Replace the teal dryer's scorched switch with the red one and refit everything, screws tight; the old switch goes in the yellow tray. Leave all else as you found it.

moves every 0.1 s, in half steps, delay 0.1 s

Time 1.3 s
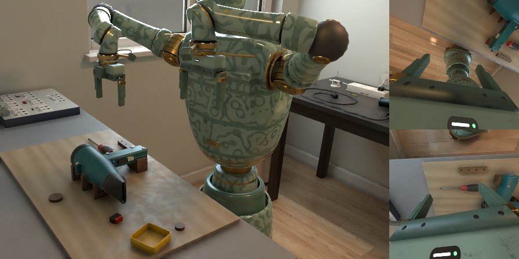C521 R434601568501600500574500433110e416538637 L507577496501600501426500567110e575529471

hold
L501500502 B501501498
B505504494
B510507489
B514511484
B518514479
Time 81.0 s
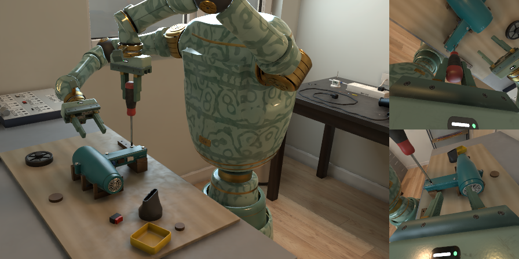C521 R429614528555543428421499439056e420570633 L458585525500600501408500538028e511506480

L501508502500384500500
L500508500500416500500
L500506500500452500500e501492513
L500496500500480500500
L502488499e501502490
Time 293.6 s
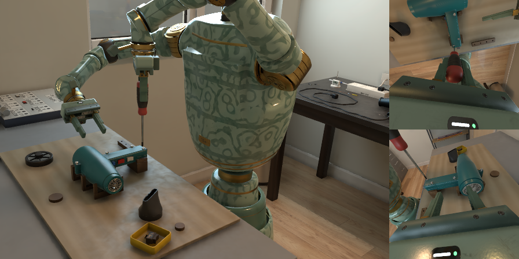C521 R428614529555543428421499439056e421570633 L467584523501600500470501595028e515501477

L500498500501388502500e502496503
L498498501501388502500e500496504
L500498500501390502500
L502500499501388502500
L501500502501394502500
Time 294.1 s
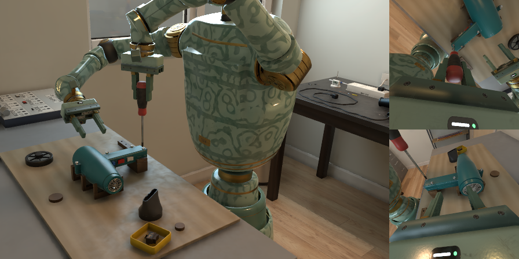C521 R428614528555543428421500439056e421570633 L467584523500600500402500522028e516499479

L501506502500426500500
L501512497500462500500
hold
hold
L500504500
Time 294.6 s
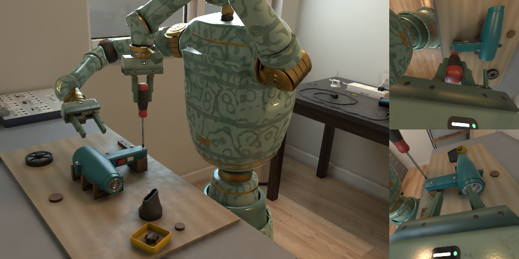C521 R429614528555543428421500439056e421570633 L467586523500600500406500465029e518494487

L500504500498500501500
hold
hold
L500506500500548500500
L500506500498596501500
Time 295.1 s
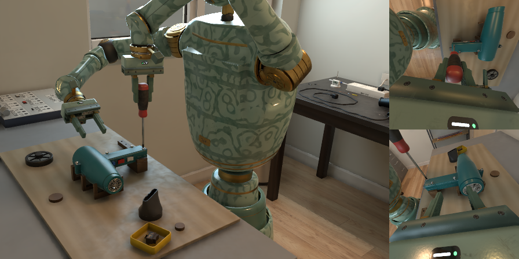C521 R429614528555543428421500439056e421570633 L467586523500600500407500464028e518494487

L500506500500614500500
L500508500500614500500
L500508500500614500500
L499508498500614500500
L499508498500616500500
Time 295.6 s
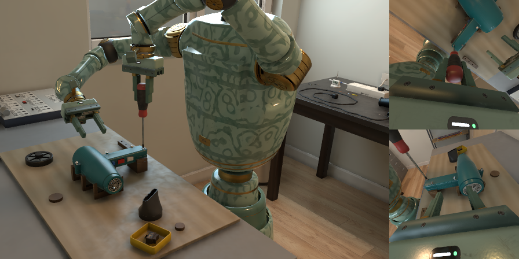C521 R429614528555543428421499439056e421570633 L467586524501600499417501556028e513504475

L499508498500614500500
L499508498500614500500
L497508499503616501500
L497508499503616501500
L498508501503614501500
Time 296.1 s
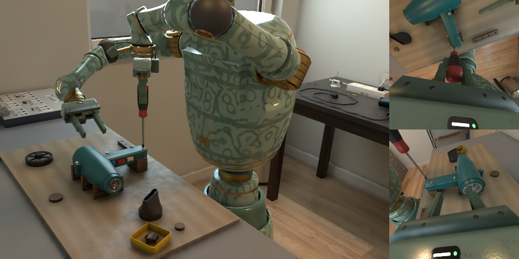C521 R429614528555543428421500439056e421570633 L467586524501600499508501600028e509518466

L498508501503614501500
L498508501503616501500e485572478
L497508499504616500500e486572483
L497508499504616500500e488570486
L498508501504616500500e488570491
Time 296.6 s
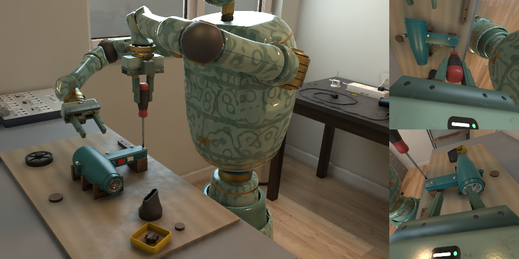C521 R429614528555543428421500439056e421570633 L467586523501600498590500543028e505532463

L500508500503616501500e488568495
L500508500503616501500e488568500
L498508501502614499500e489566501
L498508501502596499500
L500508500503572498500
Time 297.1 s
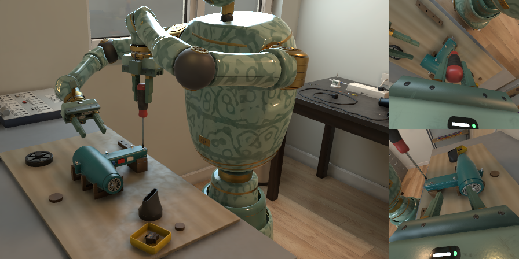C521 R429614528555543428421500439056e421570633 L467585523500600498584499445028e502546463

L500508500503542501500
hold
hold
L500506500502500499500
L500502500503492501500
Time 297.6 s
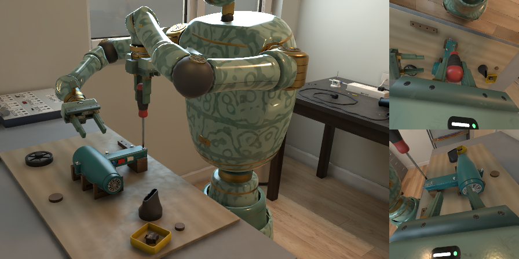C521 R429614528555543428421500439056e421570633 L467585523500600499563499423028e501550463

L501494502503492501500
L501486502
hold
L502494499
hold
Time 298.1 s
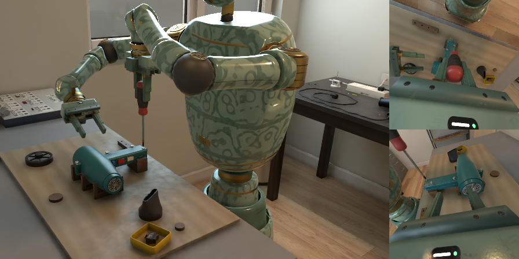C521 R429614528555543428421500439056e421570633 L467584523500600500567500425028e501548463

hold
hold
L500496500500452500500
L501494502500404500500
L501492502501388502500
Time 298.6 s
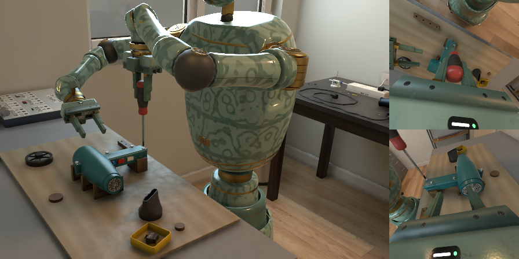C521 R428614528555543428421500439056e421570633 L466583523500600500583500444028e502546463

L501492502501388502500e515444498
L498494501501388502500e514446504
L494494501501388502500
L491494500501386502500
L489494501501386502500e510450517
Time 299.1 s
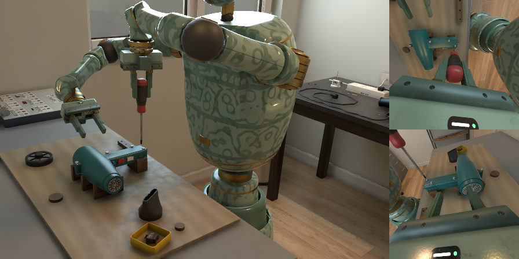C521 R428614528555543428421500439056e421570633 L465582523500600500589500545028e506529463

L488494502501388502500
L485494502503388501500
L485494502503388501500
L487494501501388502500
L488494502501386502500
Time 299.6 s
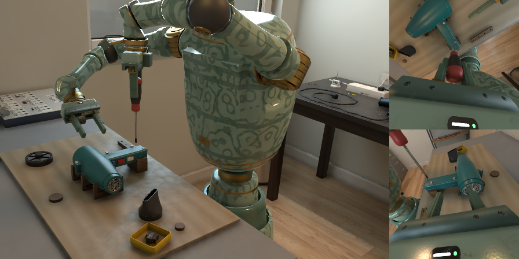C521 R428614528555543428421500439056e421570633 L462581524500600500505500600028e509515469

L489494501501386502500
L491494500501388502500
L493496499501388502500e505478525
L496500500500388500500e502490512
L498504501501388502500
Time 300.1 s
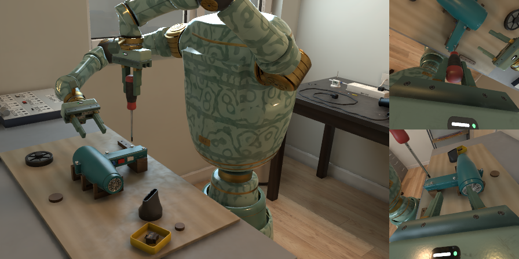C521 R429614529555543428421500439056e421570633 L459581524500600500415500552028e512504478

L501502502501388502500
L503502501501394502500
L502502499501424502500
L500500500500460500500
L500498500500484500500
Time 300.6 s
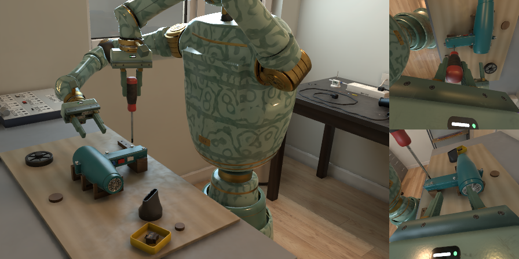C521 R429614528555543428421500439056e421570633 L459582524500600500405500469028e514497487

hold
hold
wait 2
L500506504
L500514509
L499518507
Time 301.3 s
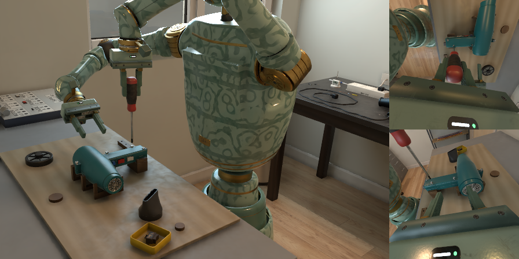C521 R429614528555543428421500439056e421570633 L458582524500600500406500465028e514497488

L499516503
L500510500
hold
hold
hold
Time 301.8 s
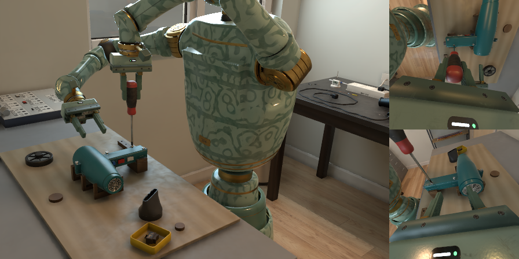C521 R429614528555543428421500439056e421570633 L458585525500600500406500465028e513498489

L502506499500546500500
L503508501499594498500
L502508499499612498500
L502508499499614498500
L502508499499616498500
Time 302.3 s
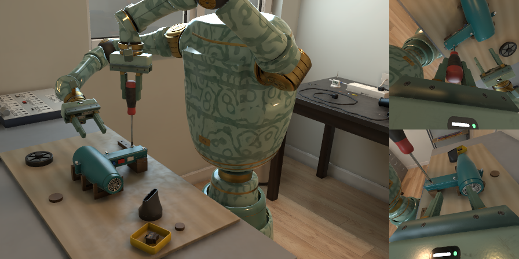C521 R429614529555543428421500439056e421570633 L458585525500600499404500529028e510503482

L501508497499616498500
L501510497502616499500
L499510498502614499500
L499510498500614500500
L500508500500614500500
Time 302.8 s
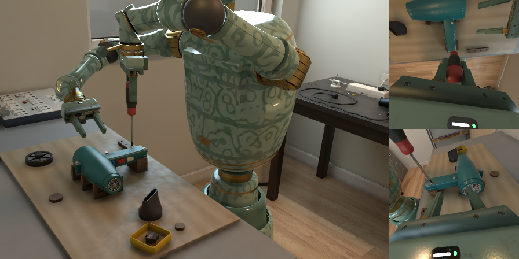C521 R429614528555543428421500439056e421570633 L459585525501600499479501598029e506517472

L499508498500616500500
L499508498502614499500
L499508498502614499500
L500508500502616499500
L500508500502616499500
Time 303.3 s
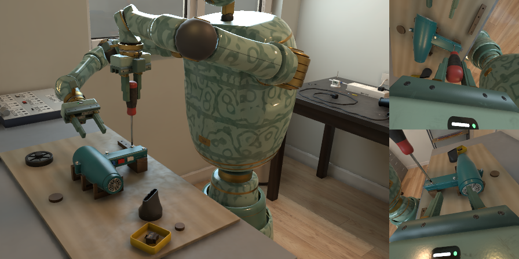C521 R429614528555543428421500439056e421570633 L459585525500600499576500566028e502530468

L498508501502616499500e487566493
L498508501502616499500e486570499
L498508501502614499500
L500508500502614499500
L500508500502614499500
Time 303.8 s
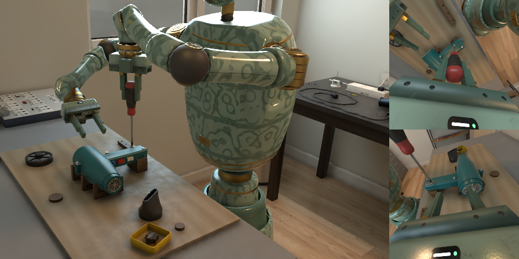C521 R429614528555543428421500439056e421570633 L458585525500600499594499465028e499544467

L500508500502614499500e495538503
L498508501502610499500e498518501
L501508502502580499500e500506500
L501506502502546499500
L501496502502520499500
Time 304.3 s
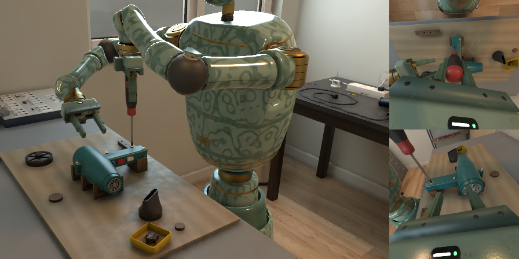C521 R429614528555543428421499439056e421570633 L458585525499600499532500405028e498549468

L501486502
L501486502
hold
hold
hold
L502498499
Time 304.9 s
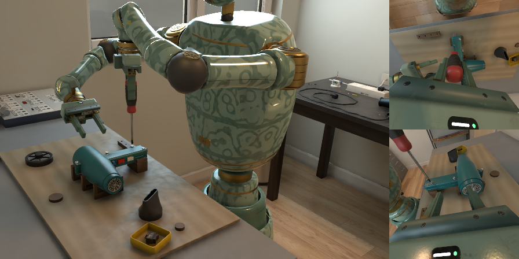C521 R428614528555543428421500439056e421570633 L458583525500600500528500404028e498549468

hold
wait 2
L500500500500452500500
L502500499500406500500
L502498499500388500500e512450493
L502498499501386502500
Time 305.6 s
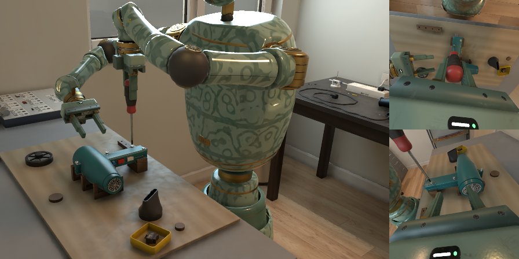C521 R428614528555543428421500439056e421570633 L458583525500600500558500419028e499544467

L502498499501386502500
L503498501501386502500
L503498501500386500500e513448507
L503498501500386500500
L503498501501388502500
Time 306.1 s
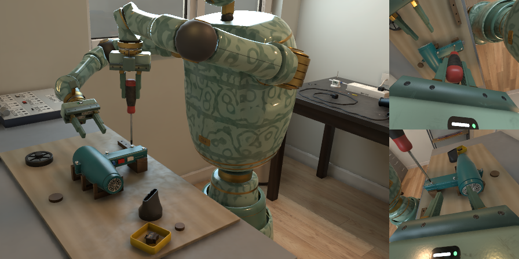C521 R429614528555543428421500439056e421570633 L458583525500600500599500513028e503529467

L504498503501386502500
L502498503501386502500
L501498502501386502500
L501498502501388502500
L501500502503386501500
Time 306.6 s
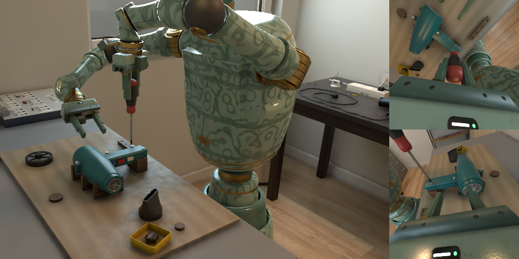C521 R429614528555543428421500439056e421570633 L458584525500600500536501593028e507515472

L501500502503388501500
L500498500501388502500e513466527
L500498500500388500500e506484515
L501498502500386500500e500498504
L500498500501386502500
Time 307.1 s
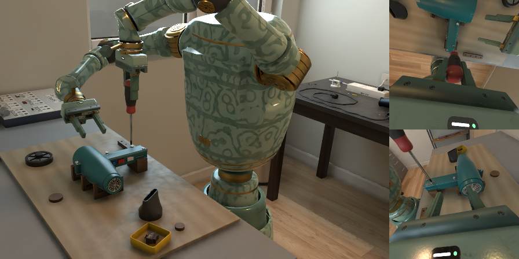C521 R429614529555543428421500439056e421570633 L458584525500600500436500577028e510505479

L501498502501386502500
L501498502501388502500
L500500500501392502500e510476529
L499506498501424502500
L501512497500462500500
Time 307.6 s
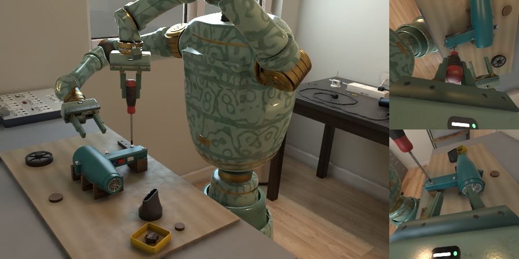C521 R429614529555542428421499439056e421570633 L458584525500600500402500482028e513499487

L503510501500486500500
hold
L500504500
hold
L500504500500510500500
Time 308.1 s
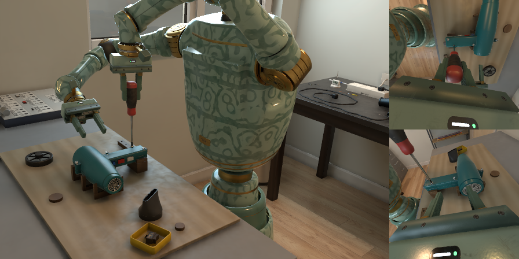C521 R429614528555543428421500439056e421570633 L458585525500600500407500465028e513498489

L500506500500550500500
L502506499500596500500
L502506499500618500500
L501506497499620498500
L500506500499620498500
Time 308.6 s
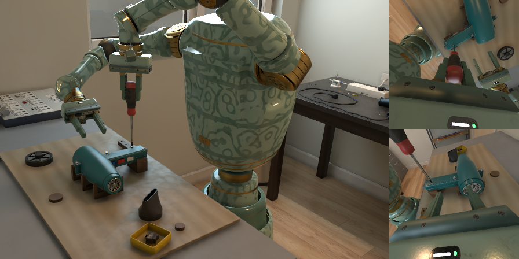C521 R429614528555543428421500439056e421570633 L458585525500600500402500522028e510504481

L499506498500624500500
L501506497500622500500
L501506497500622500500
L499506498500622500500
L499506498500622500500
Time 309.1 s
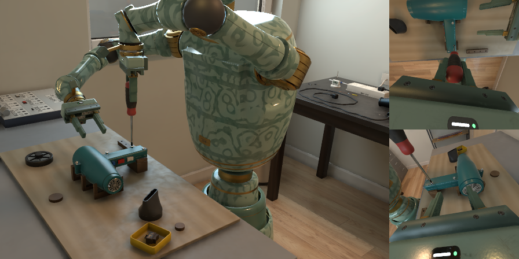C521 R429614528555543428421500439056e421570633 L459585525500600499476501597028e505518471

L499506498500622500500
L499508498502622499500
L496508497502622499500e485568486
L497508499502622499500e485568490
L497508499502622499500e487566493
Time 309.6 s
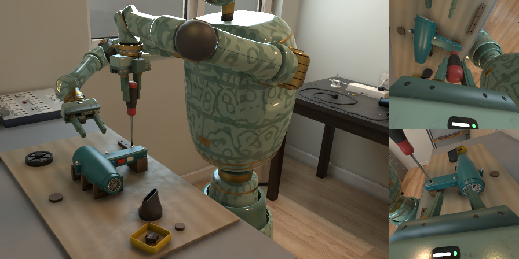C521 R429614528555543428421500439056e421570633 L458585525501600499577500563028e501532467

L499508498503622501500e488568495
L499508498503622501500e488570500
L497508499502622499500e490566503
L498508501502624499500e492550507
L500508500502622499500e497534502
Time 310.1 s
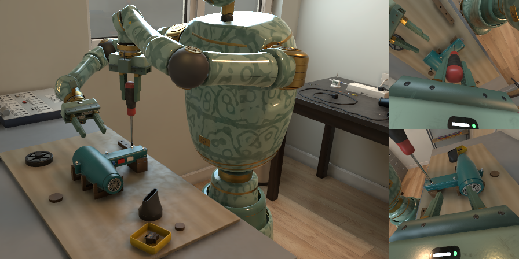C521 R428614528555543428421499439056e421570633 L458585524501600499591499459028e498547468

L500508500502622499500e498520501
L498508501502624499500e498512501
L498508501499622498500e500506500
L500508500500622500500e500506500
L500508500500622500500e500510500
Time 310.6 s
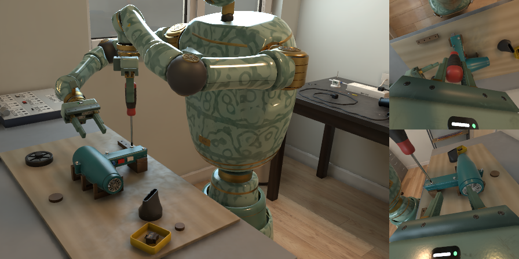C521 R429614528555543428421500439056e421570633 L457585525500600499502499400028e498550468

L500508500499620498500e498510501
L498508501499622498500e498506501
L499508498499616498500e498512501
L499508498500584500500e497522504
L499506498500548500500
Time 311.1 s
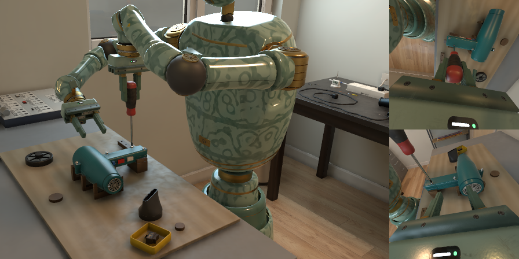C521 R429614529555543428421500439056e421570633 L458585525500600500412500453028e497551469

L499496498500522500500
L499486498
L502486499
L503492501
hold
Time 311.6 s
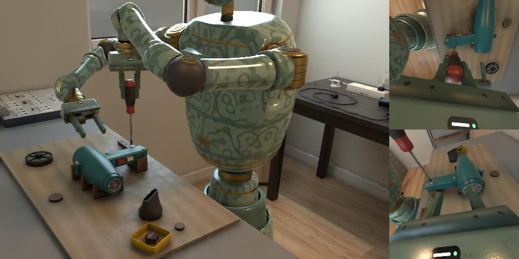C521 R428614528555543428421500439056e421570633 L457583525501600500404500473028e497551469

hold
hold
hold
L500500500501454502500
L499500498501406502500
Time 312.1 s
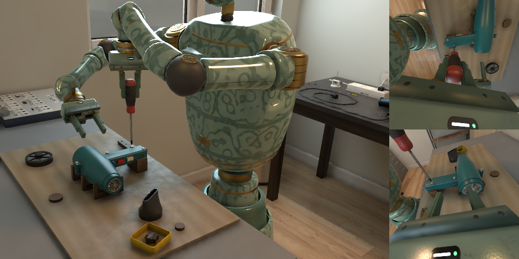C521 R428614528555543428421500439056e421570633 L457583525500600500405500469028e497551469

L501500497499390503500
L502498499500388500500
L502498499501388502500
L502498499501388502500e512454498
L503498501501390502500
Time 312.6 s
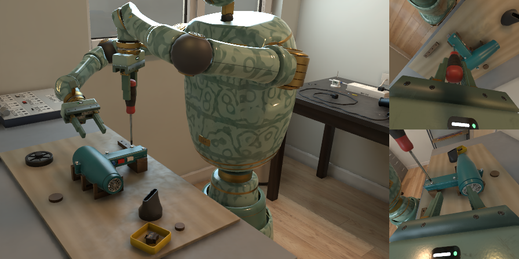C521 R428614528555543428421500439056e421570633 L457584525500600500478500402028e500538467

L503498501500390500500
L502498499500390500500
L502498499501388502500
L503498501501388502500
L503498501501390502500
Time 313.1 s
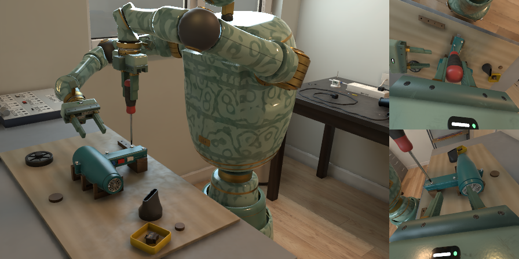C521 R428614528555543428421500439056e421570633 L458584524500600500574500432028e504525469

L503498501501390502500
L503498501500390500500
L503498501500388500500
L501498502501388502500e519448533
L503498501501390502500
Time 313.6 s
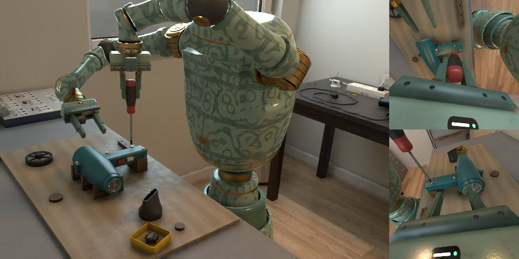C521 R428614528555543428421500439056e421570633 L458584524500600500595500530028e508512474

L504498503501390502500e510474522
L501500502501388502500e501498502
L500500500503390501500e496506497
L500498500503390501500e497502499
L501498502502388499500e499500503
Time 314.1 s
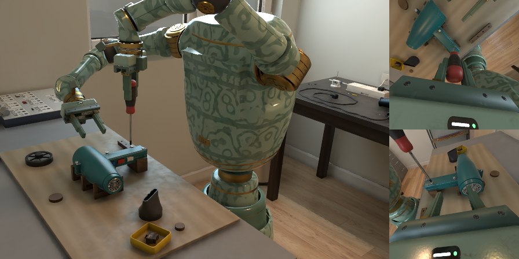C521 R428614528555543428421500439056e421570633 L458584525500600500522500598028e510506479

L501498502500388500500e501498502
L501500502501388502500e499498503
L499500503501388502500e499498503
L500500500501388502500e499500503
L500498500501390502500e504490511
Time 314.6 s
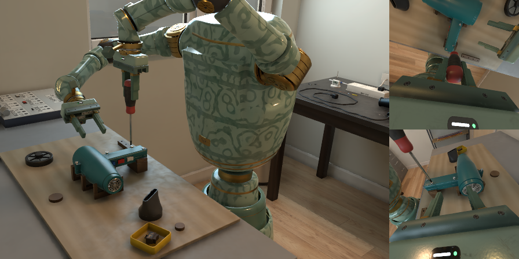C521 R429614528555543428421500439056e421570633 L458584525500600500426500567028e510505480

L500498500501390502500
L501498502501388502500
L501500502501394502500
L500506500500426500500
L501512497500462500500
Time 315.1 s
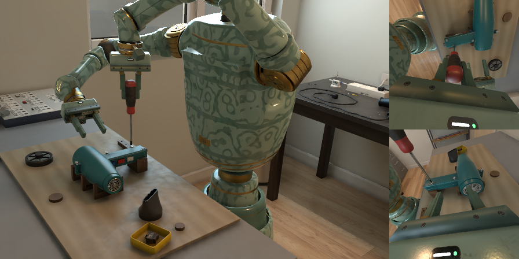C521 R429614529555543428421500439056e421570633 L458585525500600499403500475028e513499488

L501508497501486502500e496504497
hold
hold
hold
L500506500500550500500
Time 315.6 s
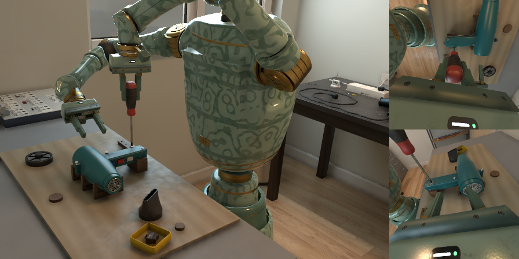C521 R429614528555543428421500439056e421570633 L458586525500600500407500464028e513498489

L500506500498600501500
L500506500500620500500
L499506498500622500500
L499508498500624500500
L499508498500622500500
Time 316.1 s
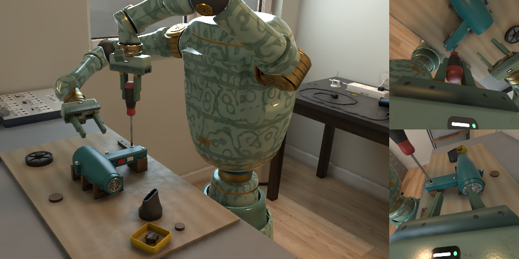C521 R429614528555543428421500439056e421570633 L458585525501600500415501552028e509507479

L499508498500620500500
L499508498500622500500
L499508498500622500500
L499508498501622502500
L498508497501622502500
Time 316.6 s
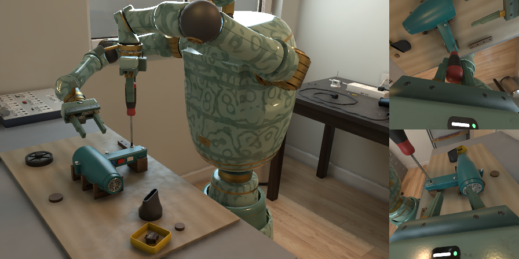C521 R429614528555543428421500439056e421570633 L458585525501600499510501600028e504521471

L498508497501622502500
L496508497500620500500
L497508499500622500500
L497508499500622500500
L497508499503622501500e486570496
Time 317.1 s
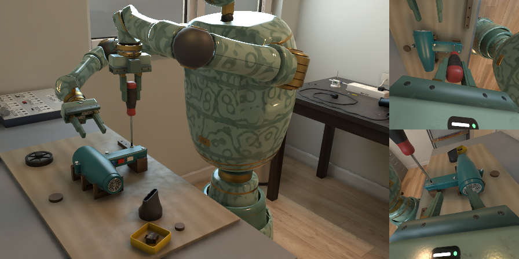C521 R429614529555543428421500439056e421570633 L458585525501600499594500535028e501534467

L497508499503622501500e489572497
L497508499503624501500e489570501
L497508499503622501500
L497508499503622501500e495544503
L498508501503620501500e500522500
